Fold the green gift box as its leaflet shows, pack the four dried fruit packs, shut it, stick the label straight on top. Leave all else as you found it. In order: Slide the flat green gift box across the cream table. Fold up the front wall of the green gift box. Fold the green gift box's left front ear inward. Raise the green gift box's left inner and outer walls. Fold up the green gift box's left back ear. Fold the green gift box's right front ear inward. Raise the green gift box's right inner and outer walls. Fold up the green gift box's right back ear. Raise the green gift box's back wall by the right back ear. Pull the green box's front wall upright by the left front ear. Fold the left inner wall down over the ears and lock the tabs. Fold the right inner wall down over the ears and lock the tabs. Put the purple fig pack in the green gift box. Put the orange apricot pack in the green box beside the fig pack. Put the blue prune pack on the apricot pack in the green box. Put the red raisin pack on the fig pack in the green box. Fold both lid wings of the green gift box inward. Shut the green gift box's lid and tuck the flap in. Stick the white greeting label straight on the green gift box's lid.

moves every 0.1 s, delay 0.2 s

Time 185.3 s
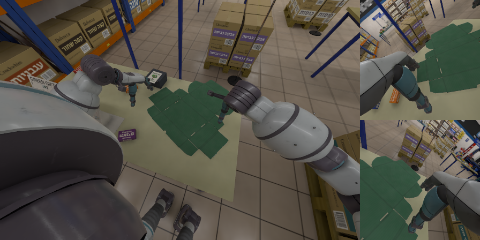C559 R556628340500600499555501584119t521486652i530630654m506630655e627593241 L445625364500600499445499417119t521513652i530370654m506370654e357615268 E533559

hold
R500495501e488518494 L500495501e496493501
R500485501501500499500e467539486 L501486501501500499500e492481503
R500478501e449549480 L501479501e489471504
R501480499e440545479 L500480500e489470503
R500492498e437545480 L499490499e491475501
R499505498499500500500e445542485 L499501499499500501500e493485500
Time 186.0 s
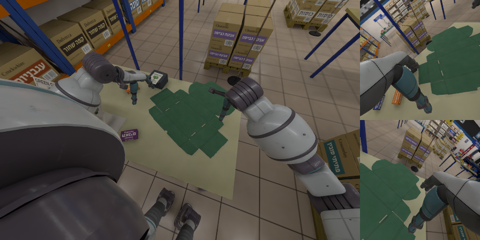C559 R558626344500600500555500584119t521486652i530630654m506630655e617610240 L447624367501600500445501417119t521513652i530370654m506370654e357614271 E533559

R499509498e467527492 L499505499
hold
hold
hold
R500500500 E499500
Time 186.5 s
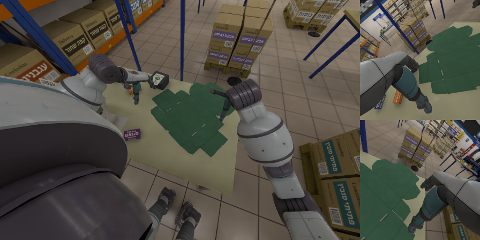C559 R559630345499600499554501584119t521486652i530630654m506630655e599629236 L448627368500600499445499417119t521513652i530370654m506370654e355611274 E533559

E486492
E459477
E428460
E408449
E412451
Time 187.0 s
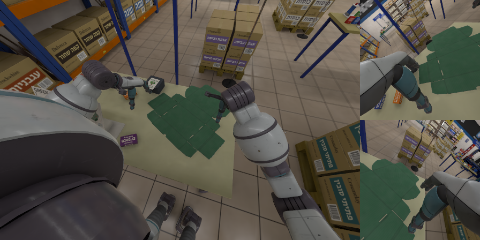C557 R550631349500600500548501588119t521486652i530630654m506630655e598630243 L437628364500600499451499413119t521513652i530370654m506370654e352612262 E529556

E437465
hold
hold
hold
hold
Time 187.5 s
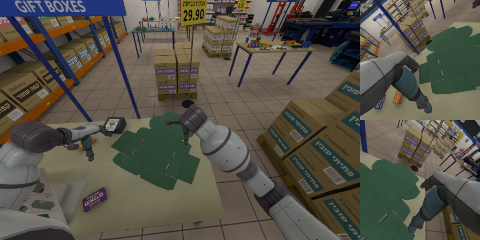C546 R507635357500600500515500599119t521486652i530630654m506630655e588634274 L395632332500600499484500401119t521513652i530370654m506370654e351616208 E509545

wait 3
B498497504
B495493511
B491486520
B487480528
B483474536
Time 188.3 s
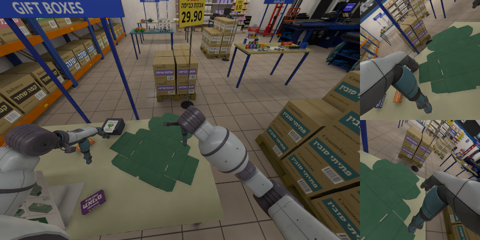C546 R506635357500600499514501599119t521486652i530630654m506630655e588634274 L395632331500600499485499401119t521513652i530370654m506370654e351616206 E508545

B480470542
B478466548
B477463552
B476461555
B475460557
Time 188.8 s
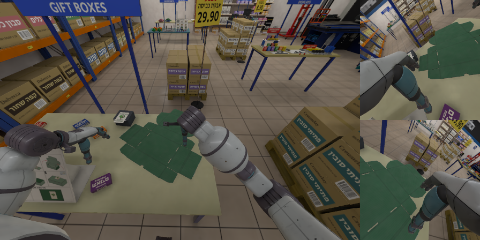C545 R505635357500600499514501599119t521486652i530630654m506630655e588634275 L395632331500600499485500401119t521513652i530370654m506370654e351616206 E508545

B475460557
B476460555
B477463552
B479466548
B481470542
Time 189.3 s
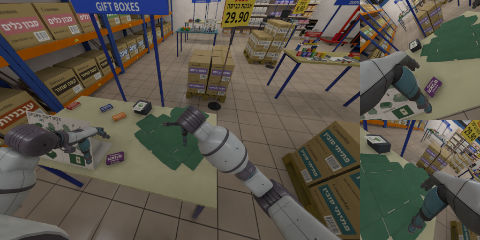C545 R505635357500600500514500599119t521486652i530630654m506630655e588634276 L395632331501600500485500401119t521513652i530370654m506370654e351616207 E508545

B484475535
B487481528
B491487520
B495492511
hold
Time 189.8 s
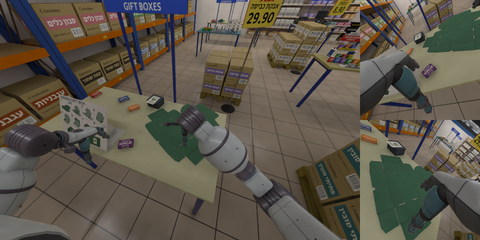C545 R505635357500600500514500599119t521486652i530630654m506630655e587634276 L394631332500600500485500401119t521513652i530370654m506370654e350616207 E508545

hold
hold
hold
hold
hold
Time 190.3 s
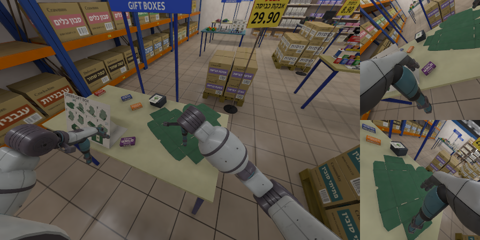C545 R505635357500600499514501599119t521486652i530630654m506630655e588634275 L395632331500600499485500401119t521513652i530370654m506370654e351616206 E508545

hold
hold
hold
Li499500500m500508500
Li496500500m500532494
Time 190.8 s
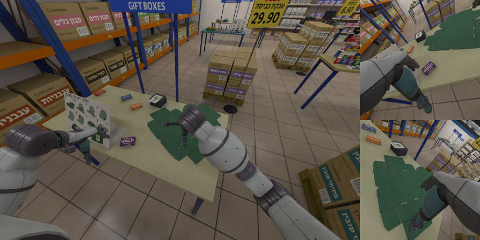C545 R505635357500600500514501599119t521486652i530630654m506630655e587634275 L395632331500600499485500401119t521513652i530370654m506370654e351616206 E508545

Li493500499m501562471
Li493500499m502564445
Lm502540452
hold
Lm501503491
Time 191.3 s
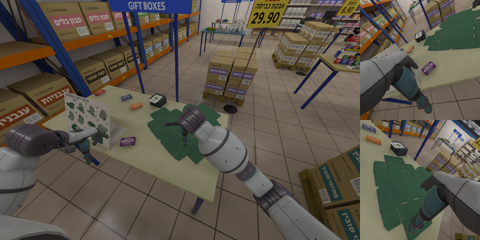C545 R505635357500600500514500599119t521486652i530630654m506630655e587634275 L395632331500600499485500401088t521514652i523371653m507440614e351616206 E508545

Lm501501493
hold
hold
hold
hold
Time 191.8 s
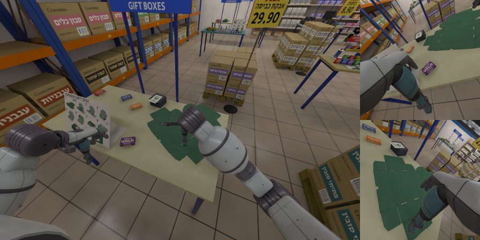C545 R505635357500600500514500599119t521486652i530630654m506630655e587634275 L395632331500600499485500401085t521514652i522371653m509446593e351616206 E508545

hold
Rm500499500
Ri498500500m500485501
Ri495500500m500448485
Ri493500499m502430456
Ri494500499m503445446
Rm502476459
Rm501494482
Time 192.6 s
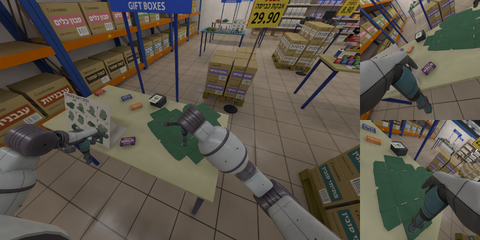C545 R505635357500600500514500599091t521486652i524629653m507566626e587634275 L395632331500600499485500401085t521514652i522371653m509446593e351616206 E508545

Rm500498492
Rm500500494
hold
hold
hold
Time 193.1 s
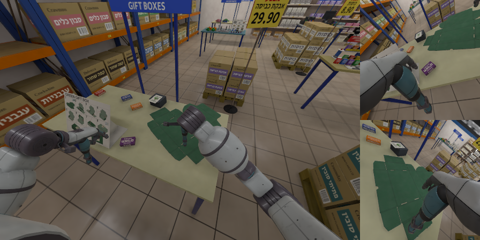C545 R505635357500600500514500599085t521486652i522629653m508554594e587634275 L395632331500600499485500401085t521514652i522371653m509446593e351616206 E508545

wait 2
R507504505501498500500t500503501i499490502 L512504519499500500500t500497501i500510502
R515507511501497500500t500506501i500489502 L525508539t500494501i500513502
R520511515501496500500t500509501 L532511551498500500500t500491501i500514501
R521511516501496500500t500503501 L532511552t500490500i500511500e502504564
R519510514502495500500t500509502i500490501m500500498 L532511550499499500500t500490500i500511500e510509562
